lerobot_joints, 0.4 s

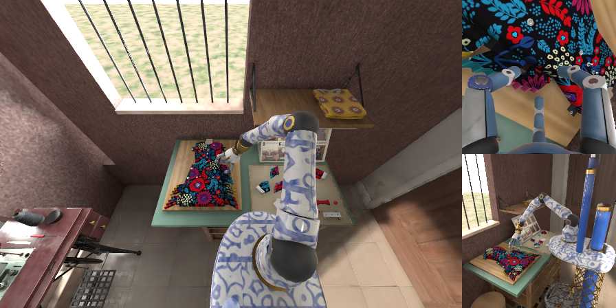R joints 14 58 30 97 6 27 -19, 539 192 61, 0 47 -88, 96 26 14, 69, tips 0 -43 147, 37 21 147, -37 21 147. Torso joints 591. Base. Head 0 52. Camera 15 151 829, 62 0 -78, 0 -100 0
{"j1.pos": 13.5, "j2.pos": 58.0, "j3.pos": 30.3, "j4.pos": 97.1, "j5.pos": 6.4, "j6.pos": 26.9, "j7.pos": -19.5, "grip.pos": 49, "thumb_x.pos": 0.0, "thumb_y.pos": -42.6, "thumb_z.pos": 146.5, "index_x.pos": 36.9, "index_y.pos": 21.4, "index_z.pos": 147.1, "middle_x.pos": -36.7, "middle_y.pos": 21.5, "middle_z.pos": 146.9, "t1.pos": 591.2, "forward.pos": 0.0, "left.pos": 0.0, "turn_left.pos": 0.0, "pan.pos": 0.1, "tilt.pos": 51.6}

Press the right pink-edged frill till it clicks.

{"j1.pos": 14.9, "j2.pos": 56.7, "j3.pos": 31.5, "j4.pos": 101.7, "j5.pos": 6.1, "j6.pos": 20.8, "j7.pos": -21.1, "grip.pos": 49, "thumb_x.pos": 0.0, "thumb_y.pos": -43.0, "thumb_z.pos": 146.5, "index_x.pos": 36.9, "index_y.pos": 21.4, "index_z.pos": 147.1, "middle_x.pos": -36.9, "middle_y.pos": 21.6, "middle_z.pos": 146.9, "t1.pos": 591.3, "forward.pos": 0.0, "left.pos": 0.0, "turn_left.pos": 0.0, "pan.pos": 0.2, "tilt.pos": 51.6}
